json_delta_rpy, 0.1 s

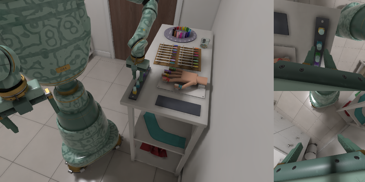R 380 -154 1059, 0 0 -100, 0 100 0, 110. L 251 327 879, 0 0 -100, -87 -49 0, 28. Base. Camera 800 -73 1486, -56 40 -72, 59 81 0

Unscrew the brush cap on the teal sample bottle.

{"left": {"position": {"x": 0.2, "y": -0.1, "z": -3.4}}}
